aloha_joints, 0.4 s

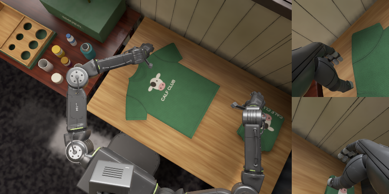R joints 121 50 -117 82 79 -56 46, 658 -331 261, 13 -2 -99, 98 -17 14, 50, tips 13 8 104, 18 71 105, 4 71 105, -10 72 102, -24 73 91. L joints 98 40 -109 80 70 -50 51, 666 218 103, 0 0 -100, -100 1 0, 49, tips 13 -8 105, 17 -71 106, 4 -70 105, -10 -71 102, -23 -72 92. Torso joints 651. Base. Camera 268 2 1248, 16 9 -98, 51 -86 0
[1.719, 0.690, -1.910, 1.390, 1.230, -0.879, 0.886, 0.61, 0.013, -0.008, 0.105, 0.017, -0.071, 0.106, 0.004, -0.070, 0.105, -0.010, -0.071, 0.102, -0.023, -0.072, 0.092, 2.112, 0.877, -2.041, 1.427, 1.370, -0.981, 0.811, 0.62, 0.013, 0.008, 0.104, 0.018, 0.071, 0.105, 0.004, 0.071, 0.105, -0.010, 0.072, 0.102, -0.024, 0.073, 0.091, 0.651, 0.000, 0.000, 0.000]

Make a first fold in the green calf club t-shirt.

[1.718, 0.690, -1.909, 1.389, 1.230, -0.878, 0.886, 0.62, 0.013, -0.008, 0.105, 0.017, -0.070, 0.106, 0.004, -0.071, 0.105, -0.010, -0.071, 0.102, -0.023, -0.072, 0.092, 2.068, 0.854, -2.043, 1.447, 1.351, -0.959, 0.843, 0.63, 0.013, 0.008, 0.104, 0.018, 0.071, 0.105, 0.004, 0.071, 0.105, -0.010, 0.072, 0.102, -0.024, 0.073, 0.092, 0.651, 0.000, 0.000, 0.000]
